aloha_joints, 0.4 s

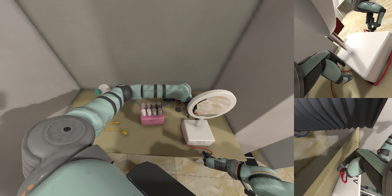R joints 62 63 -94 121 63 -12 -54, 362 -86 818, 54 32 -78, -51 86 0, 0, tips -1 43 98, 16 32 100, 5 38 53. L joints 62 38 -60 88 96 -63 -3, 505 30 867, -1 0 -100, -28 96 0, 18, tips 13 -18 104, 13 -60 105, 6 -37 62. Torso joints 258. Base. Head 35 42. Camera 119 48 1384, 53 43 -73, 57 -82 -6
[1.089, 0.668, -1.047, 1.544, 1.672, -1.096, -0.056, 0.22, 0.013, -0.018, 0.104, 0.013, -0.060, 0.105, 0.006, -0.037, 0.062, 1.074, 1.106, -1.638, 2.111, 1.091, -0.203, -0.935, 0.00, -0.001, 0.043, 0.098, 0.016, 0.032, 0.100, 0.005, 0.038, 0.053, 0.258, 0.000, 0.000, 0.000, 0.612, 0.732]

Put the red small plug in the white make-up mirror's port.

[1.088, 0.667, -1.049, 1.547, 1.673, -1.098, -0.058, 0.22, 0.013, -0.018, 0.104, 0.013, -0.061, 0.105, 0.006, -0.037, 0.062, 1.083, 1.111, -1.647, 2.112, 1.098, -0.197, -0.940, 0.00, 0.015, 0.054, 0.095, 0.017, 0.025, 0.097, 0.005, 0.038, 0.052, 0.258, 0.000, 0.000, 0.000, 0.611, 0.733]
